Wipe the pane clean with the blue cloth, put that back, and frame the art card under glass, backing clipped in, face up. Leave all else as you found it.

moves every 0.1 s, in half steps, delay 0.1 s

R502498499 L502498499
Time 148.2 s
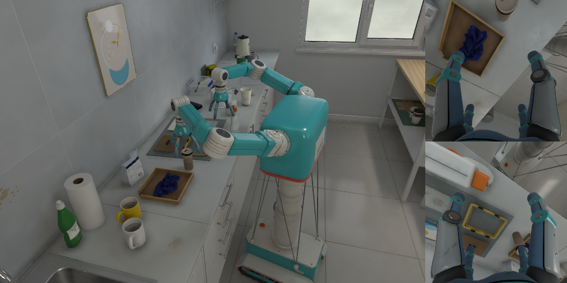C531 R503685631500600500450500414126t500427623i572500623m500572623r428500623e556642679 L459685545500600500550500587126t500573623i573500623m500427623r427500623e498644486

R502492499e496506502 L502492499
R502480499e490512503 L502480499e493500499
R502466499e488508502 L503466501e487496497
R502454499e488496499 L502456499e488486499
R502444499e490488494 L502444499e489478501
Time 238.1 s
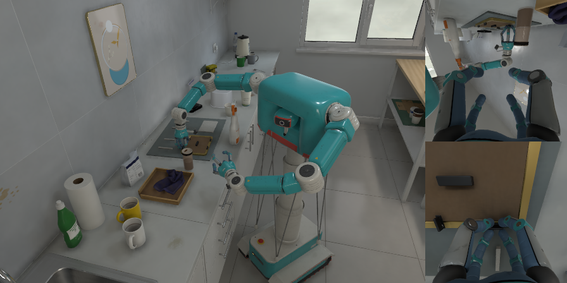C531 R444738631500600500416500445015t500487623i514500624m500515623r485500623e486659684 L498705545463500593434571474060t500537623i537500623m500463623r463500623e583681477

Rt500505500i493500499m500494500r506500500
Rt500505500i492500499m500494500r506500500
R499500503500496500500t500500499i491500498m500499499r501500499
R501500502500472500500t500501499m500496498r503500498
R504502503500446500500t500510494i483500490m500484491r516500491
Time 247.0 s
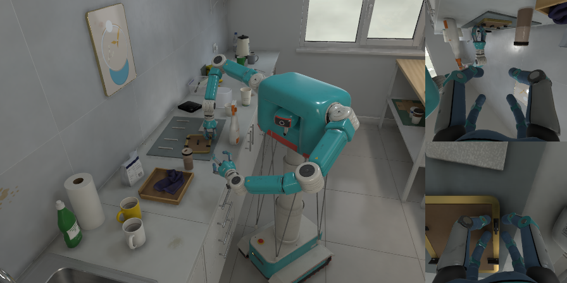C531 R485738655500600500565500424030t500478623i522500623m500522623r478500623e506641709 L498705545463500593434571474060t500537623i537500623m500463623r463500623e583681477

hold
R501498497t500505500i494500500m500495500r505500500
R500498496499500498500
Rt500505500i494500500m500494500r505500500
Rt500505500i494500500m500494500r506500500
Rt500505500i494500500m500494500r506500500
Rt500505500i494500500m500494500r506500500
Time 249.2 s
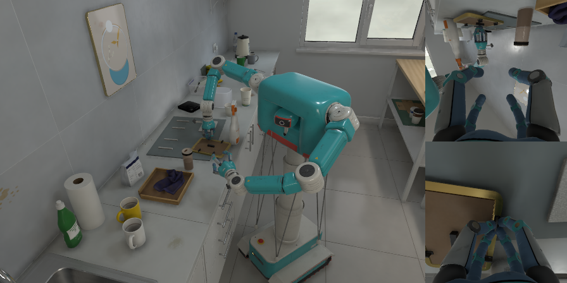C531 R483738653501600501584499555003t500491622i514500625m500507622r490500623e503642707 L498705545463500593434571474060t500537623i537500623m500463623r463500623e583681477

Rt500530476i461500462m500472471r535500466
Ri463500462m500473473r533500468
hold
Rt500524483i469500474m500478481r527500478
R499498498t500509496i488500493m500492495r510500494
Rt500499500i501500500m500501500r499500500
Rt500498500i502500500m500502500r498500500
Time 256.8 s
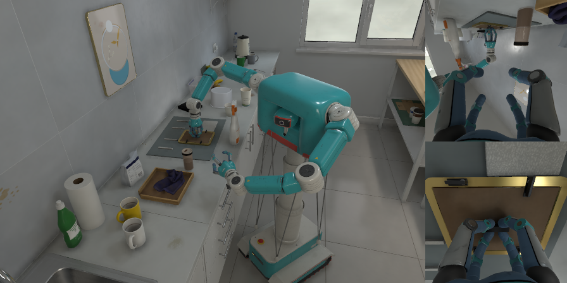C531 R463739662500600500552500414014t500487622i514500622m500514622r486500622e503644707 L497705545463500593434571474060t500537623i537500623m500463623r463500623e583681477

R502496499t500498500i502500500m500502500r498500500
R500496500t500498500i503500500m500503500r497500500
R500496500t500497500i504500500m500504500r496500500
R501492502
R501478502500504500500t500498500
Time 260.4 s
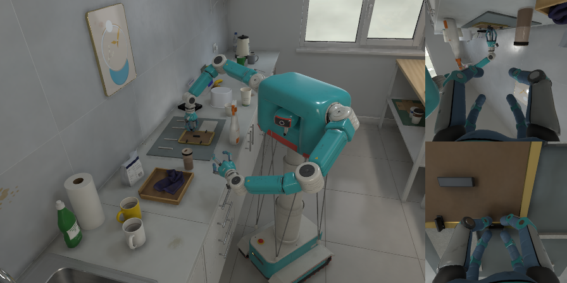C531 R455738683500600500448500585024t500483623i518500623m500519624r481500624e506641710 L498705545463500593434571474060t500537623i537500623m500463623r463500623e583681477

Rt500506500i494500500m500494500r506500500
Rt500506500i494500500m500495500r506500500
Rt500506499i494500499m500494499r506500499
Rt500506499i493500499m500494499r502500499
Rt500501500i492500499m500495500
Rt500502499i495500498m500499499r504500498
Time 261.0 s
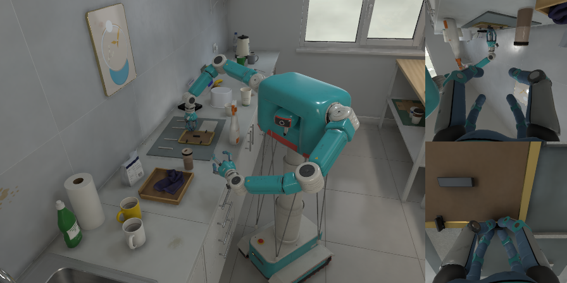C531 R455738683500600500448500585009t500490624i513500624m500512623r486500624e506641710 L498705545463500593434571474060t500537623i537500623m500463623r463500623e583681477

R502502504t500508495i487500492m500489493r512500494
R501504502500496500500t500509494i486500491m500487492r514500493
R503504501500474500500t500509495i484500491r515500493
R502502499500446500500t500510495i485500492m500485492r515500492e495498496
R503502496501424497500t500511494i484500491m500484491r516500491
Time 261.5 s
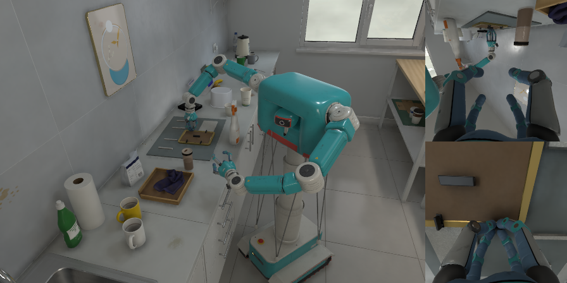C531 R454738683500600500442500581008t500491623i511500624m500512623r489500623e506641710 L498705545463500593434571474060t500537623i537500623m500463623r463500623e583681477

R503502496501416497500t500512493i482500490m500483490r517500490
R504502498500444500500t500513493i481500489m500481489r519500489
R503502501500478500500t500514492i480500488m500480488r520500488
Rt500515491i479500486m500479487r521500487
Ri478500486m500478486r522500486
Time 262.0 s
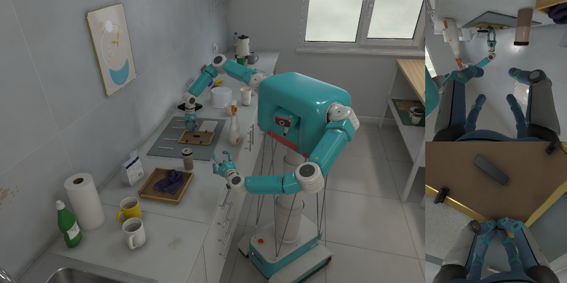C531 R455738682500600500409500542008t500491623i510500624m500512623r489500624e506641709 L498705545463500593434571474060t500537623i537500623m500463623r463500623e583681477

R503502501500492500500t500516490i477500484m500477485r523500485
R504502498500460500500t500517489i476500483m500476484r524500484
R505502497500424500500t500518489i474500482m500474483r525500483
R505502497499404498500t500519488i473500481m500473482r526500482
R507502496501400497500t500520487i472500480m500472481r528500480
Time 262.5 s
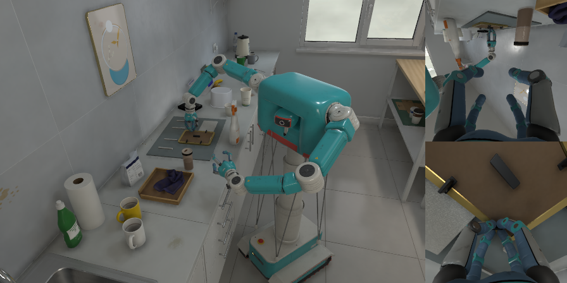C531 R455738681500600500401499515008t500491623i510500624m500512623r489500624e506641709 L498705545463500593434571474060t500537623i537500623m500463623r463500623e583681477

R508502498502406499500t500520486i471500478m500471479r528500479
R506502499500418500500t500521485i470500477m500470478r529500478
R504502500499450498500t500522485i470500476m500470477r530500477
R503502501499480498500t500523484i469500475m500469476r531500476
Rt500523483i468500473m500468474r532500474
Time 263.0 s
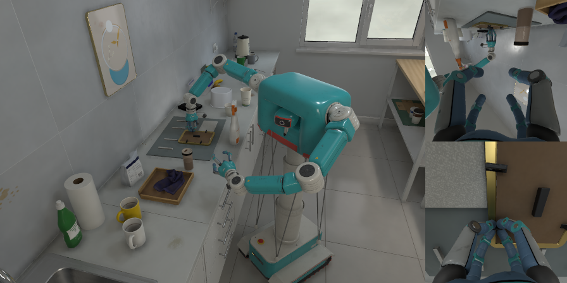C531 R456738680500600500416500445008t500491623i510500624m500512624r489500624e506641710 L498705545463500593434571474060t500537623i537500623m500463623r463500623e583681477

Rt500524482i467500472m500467473r533500473
hold
R503500501t500515489i476500482m500476482r524500482
Rt500498497i497500495m500496495r503500495
R503498501t500485499i513500499m500512499r487500499
Rt500483501i516500500m500515500r484500500
Rt500484502i517500502m500516502r484500502
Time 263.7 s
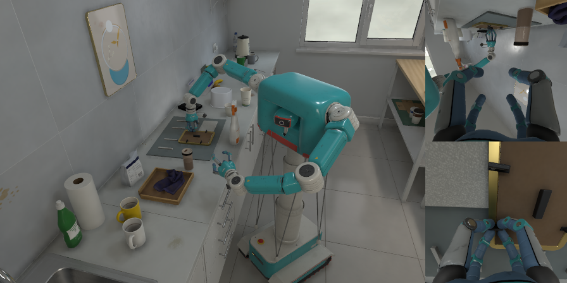C531 R456738680500600500417500444019t500483622i515500622m500516622r485500621e506641710 L497705546463500593434571474060t500537623i537500623m500463623r463500623e583681477

R500494500t500494501i509500501m500508501r492500501
R500480500t500499500i503500500m500502500
R503466494
R513466473501502502500t500501500i499500500m500499500r501500500
R521474449501504502500
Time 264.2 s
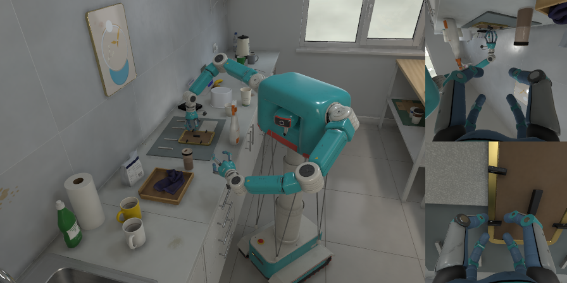C531 R457734679500600500417500444040t500474623i526500623m500526623r474500623e507639710 L498705545463500593434571474060t500537623i537500623m500463623r463500623e583681477

R525482435500504500500
R525488435500504500500
R522492446500504500500
R516494462
R510496481
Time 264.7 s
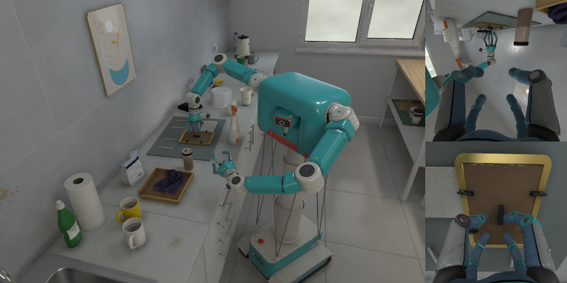C531 R462731664500600500415500447038t500474623i526500623m500526623r475500623e506639709 L498705545463500593434571474060t500537623i537500623m500463623r463500623e583681477

R503496494
hold
hold
R501516502500502500500e492502493
R501532502500504500500
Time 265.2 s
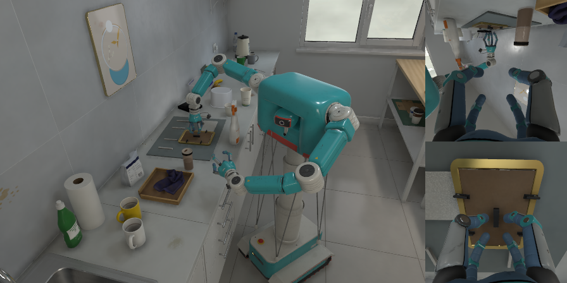C531 R463731662500600500415500447038t500474623i526500623m500526623r475500623e505640708 L498705545463500593434571474060t500537623i537500623m500463623r463500623e583681477

R500534500
R501530502500502500500
R501518502
hold
hold
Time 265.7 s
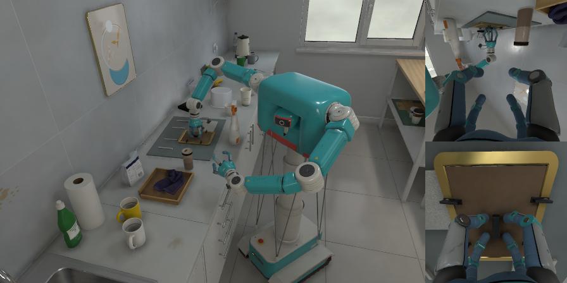C531 R463738662500600500414500449038t500474623i526500623m500526623r475500623e502643706 L498705545463500593434571473060t500537623i537500623m500463623r463500623e583681477

Rt500504500i496500500m500496500r504500500
Rt500505500
Rt500505500i495500500m500495500r504500500
Rt500505500i495500500m500495500r505500500
Rt500505500i495500500m500495500
Rt500505500i495500500m500495500r505500500
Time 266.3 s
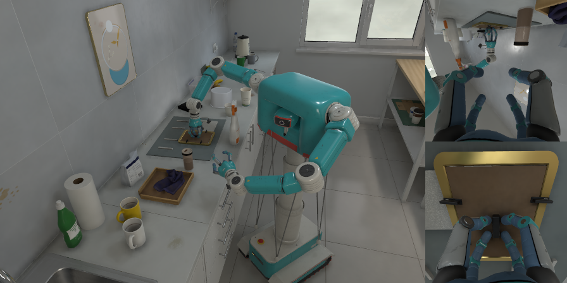C531 R463738662500600500414500449026t500481623i520500623m500520623r480500623e502643706 L498705545463500593434571474060t500537623i537500623m500463623r463500623e583681477

Rt500505500i495500500m500495500r505500500
Rt500505500i495500500m500495500r505500500
Rt500500499i499500500m500499500r505500500
Rt500507497i491500496m500491496r508500496
Rt500519489i475500484m500475484r524500485
Rt500528481i463500470m500463470r535500471
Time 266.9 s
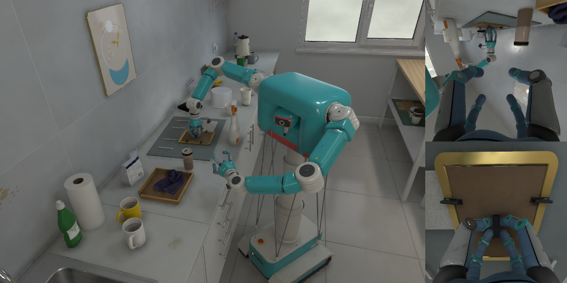C531 R463738662500600500414500449019t500484623i516500624m500516624r485500624e502643706 L498705545463500593434571474060t500537623i537500623m500463623r463500623e583681477

R503494501t500529477i462500465m500461465r537500466
R503484501t500528478i462500466m500462466r536500467
R501470502t500527479 L502496499
R500450500 L506492490
R502432499 L511486478
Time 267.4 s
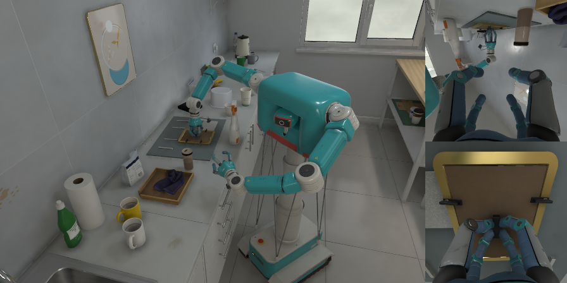C531 R463736662500600500414500449013t500488622i514500622m500514622r487500622e503642707 L497705545463500593434571474060t500537623i537500623m500463623r463500623e583681477

R502418499 L515482472
R504410498 L515482472
R505406488500498500500 L513484473
R509410473500494500500 L513484473
R517434446499490498500 L513484473
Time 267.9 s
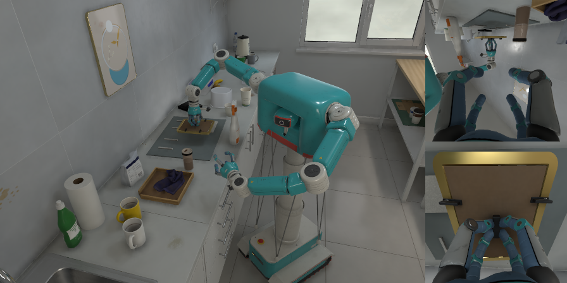C531 R463715661500600500414500448013t500488622i514500622m500514622r487500622e509633710 L500702539463500593434571473060t500537623i537500623m500463623r463500623e586679473

R523460423500486500500 L512484476
R527476409500484500500 L506488486
R526480408500484500500 L502494495
R526482408500484500500
R528484407498482501500e450520447 L503498501
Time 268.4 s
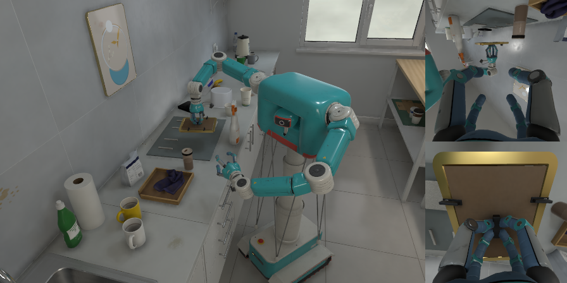C531 R469705641500600500422500438013t500488622i514500622m500514622r487500622e501636704 L502699534463500593434571473060t500537623i537500623m500463623r463500623e589676470

R528482407498482501500e451516440
R527482409500484500500e452516433
R527482409500484500500
R526482408500484500500
R526482408498484501500
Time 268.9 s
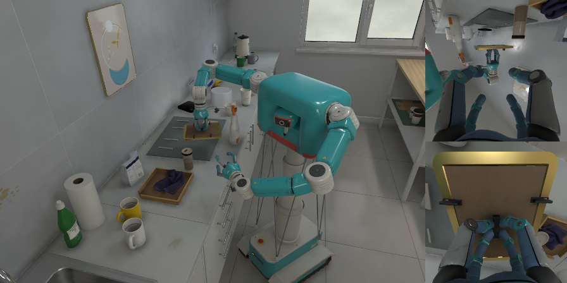C531 R476702616500600500433500426013t500488622i514500622m500514622r487500622e488641687 L502699534463500593435571474060t500537623i537500623m500463623r463500623e589677470

R529482408497484499500
R529482408499482498500
R528480407500482500500
R528480407501484502500t500526480i462501465m501462465
R529482408498484501500e493494407
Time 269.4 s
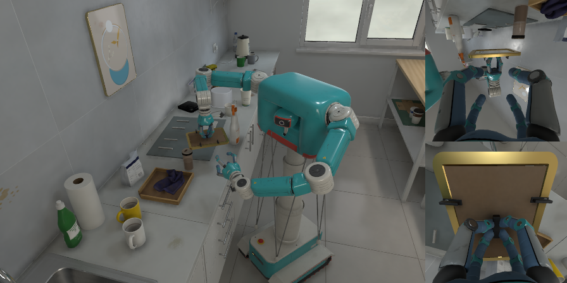C531 R483698590500600500445500416013t500488622i514500622m500514622r487500622e479645663 L502699534463500593435571473060t500537623i537500623m500463623r463500623e589677470

R528482411498484501500
R526482415500484500500
R523484427500486500500
R517488446498490501500
R511490474498494501500
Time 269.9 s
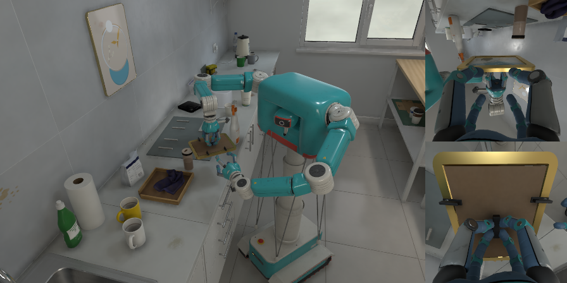C531 R489695568500600500457500410013t500488622i514500622m500514622r487500622e479644638 L502699534463500593434571474060t500537623i537500623m500463623r463500623e589677470

hold
R501494502t500526481i462501465m501462465r536501467
hold
Ri462501465m501462465r536501467
R503494501i462501465m501462465r536501467
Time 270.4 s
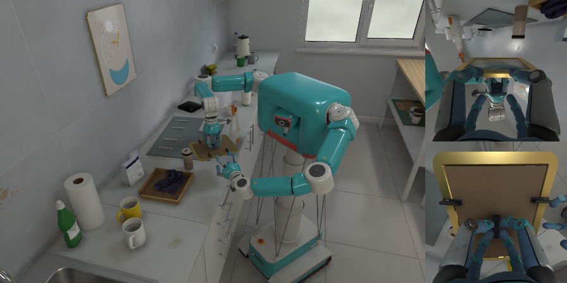C531 R490695563500600500460500408013t500488622i514500622m500514622r487500622e480644635 L502699534463500593434571474060t500537623i537500623m500463623r463500623e589677470

Ri462501465m501462465r536501467 Lt500498500i497500500m500502500r503500500
Ri462501465m501462465r536501467 L495496516t500495500i495500500m500505500r505500500
Ri462501465m501462465r536501467 L488496533i495500500r505500500
Ri462501465m501462465r536501466 L483496545t500495500i495500500m500505500r505500500
Ri462501465m501462465r536501466 L482496548t500496500i495500500m500505500r505500500
Ri462501465m501462465r536501466 L484496544t500496500i495500500m500505500r505500500
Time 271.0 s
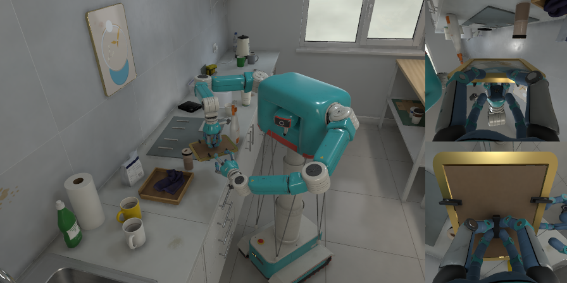C531 R490695563500600500460500408013t500488622i514500622m500514622r487500622e480644635 L500699539463500593434571474051t500532623i532500623m500468623r468500623e586677472

Ri462501465m501462465r536501466 L488496538t500496500i495500500m500505500r505500500
Ri462501465m501462465r536501467 L493496526t500496500i495500500m500505500r505500500
Ri462501465m501462465r536502467 Lt500496500i495500500m500505500r505500500
Ri462501465m501462465r536502467 Lt500496500i495500500m500505500r505500500
Ri462502465m501462465r536502467 Lt500496500i495500500m500505500r506500500
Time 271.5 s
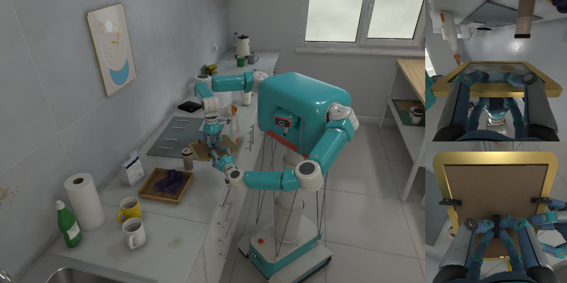C531 R490695563500600500460500408013t500488622i514500622m500514622r487500622e480644635 L496699547463500593434571474037t500526623i525500623m500475623r475500623e582678476

Ri462502465m501462465r536502467 Lt500496500i495500500m500505500r506500500
Ri462502465m501462465r536502467 Lt500496500i495500500m500505500r506500500
Ri462502465m501462465r536502467 Lt500496500i495500500m500505500r506500500
Ri462502465m501462465r536502467 Lt500496500i494500500m500505500r506500500
Ri462502465m501462465r536502467 Lt500496500i499500499m500505500r506500499
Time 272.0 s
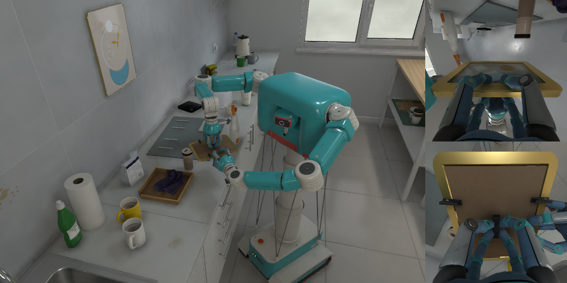C531 R490695563500600500460500408013t500488622i514500622m500514622r487500622e480644635 L496699547463500593434571474024t500519623i518500624m500482623r483500624e582678476

Rt501525482i462502465m501462465r536502467 Lt500495500i500500499m500505500r502500499
Ri462502465m501462465r536502467 Lt500501500m500506500r501500499
Ri462502465m501462465r536502467 Lt500492495i485500493m500513493r515500492
Ri462502465m501462465r536502467 Lt500480487i470500481m500527480r530500479
Ri462502464m501462464r536502466 Lt500471479i461500467m500536465r538500465
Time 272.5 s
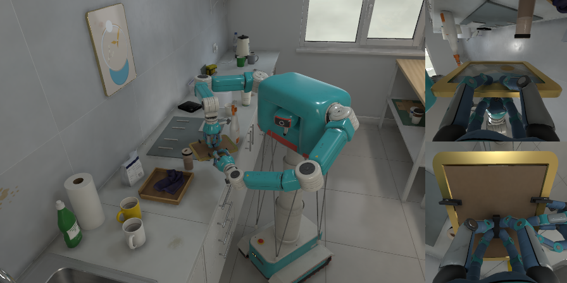C531 R490695563500600500460500408013t500488622i514500622m500514622r487500622e480644635 L496699547463500593434571474015t500516622i516500622m500488623r488500622e582678476

Ri462502464m501462464r536502466 Li462500467m500536466r537500465
Ri462502465m501462464r536502466 Li463500468
Ri462502465m501462464r536502466
Ri462502464m501462464r536502466 Lr537500466
Ri462502464m501462464r536502466
Ri462502464m501462464r536502466
R501496502t500522485i466502471m501465471r533502472
Rt500510495i483501491m501483491r516501491
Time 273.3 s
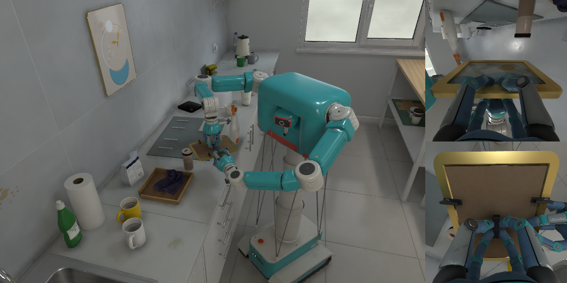C531 R490695563500600499460499408014t500488622i514500622m500514622r487500622e480644635 L496699547463500593434571474012t500514621i513500622m500489622r489500622e582679476

R501492502t500499500i501500500m500501500r499500500
Rt500498500i502500500m500502500r498500500
Rt500498500i503500500m500503500r497500500
R504494503t500497500i503500500m500503500r496500500 L503496501t500476482i464500469m499536465
R504496503t500487500i512500500m500512500r487500500 Lt500478484m499536465
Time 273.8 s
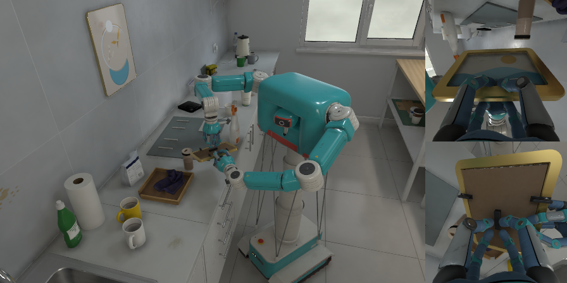C531 R490694563500600499460499408018t500485623i516500623m500516623r485500622e480644635 L497700547463501593435571473010t500512620i512500621m500488622r489500622e582679476

R504480503t500479500i520500500m500520500r479500500
R504458503t500474500i526500500m500526500r473500500
R499440516t500472500i529500500m500529500r471500500 L503492501500500500500
R493430535t500472500i529500500m500529500r471500500 L502492499495500498500
R486440564t500472500i529500500m500529500r471500500 L502490499489500497500
